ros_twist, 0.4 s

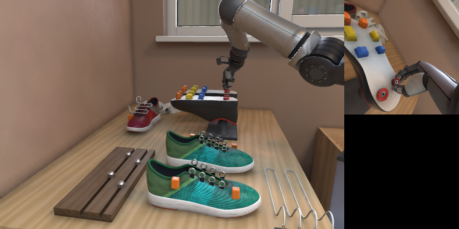R -146 -611 163, 0 0 -100, -60 -80 0, 13, tips 12 26 105, 21 52 106, 5 51 105, -8 36 47. Base. Camera 855 112 382, -66 -70 -27, -73 68 0

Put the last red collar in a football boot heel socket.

twist: {linear: {x: 0.000, y: 0.000, z: 0.000}, angular: {x: 0.00, y: 0.00, z: 0.00}}
gripper: {position: 0.020}
thumb: {thumb_x: -0.009, thumb_y: -0.046, thumb_z: 0.010}
index: {index_x: 0.005, index_y: 0.034, index_z: 0.008}
middle: {middle_x: 0.000, middle_y: 0.019, middle_z: 0.004}
ring: {ring_x: 0.000, ring_y: 0.000, ring_z: 0.000}
cmd_vel: {linear: {x: 0.000, y: 0.000}, angular: {z: 0.000}}
